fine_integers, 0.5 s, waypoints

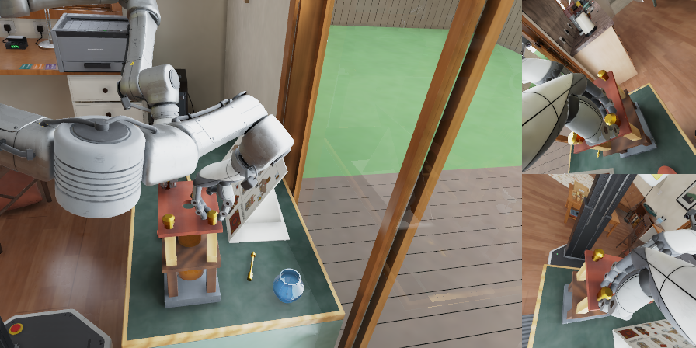R 606 -178 286, 0 -1 -100, -85 53 -1, 18, tips 16 32 134, 26 67 135, 7 67 135, -11 45 62. L 509 -35 285, 1 0 -100, -14 99 0, 18, tips 16 -32 134, 25 -67 135, 6 -67 135, -11 -45 62. Base. Camera 518 -844 866, 23 79 -57, 97 -21 9
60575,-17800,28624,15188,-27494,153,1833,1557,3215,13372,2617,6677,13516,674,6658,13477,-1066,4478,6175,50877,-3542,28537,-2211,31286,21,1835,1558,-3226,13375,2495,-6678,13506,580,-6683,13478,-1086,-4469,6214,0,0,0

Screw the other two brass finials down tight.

60547,-18013,28413,10639,-29565,29,356,1778,5555,12551,2370,5435,13114,624,5510,12994,-1066,4638,6011,51211,-3642,28423,2576,31308,58,422,1657,-5621,12525,2380,-5680,13188,577,-5509,13040,-1087,-4608,6028,-3,3,-2
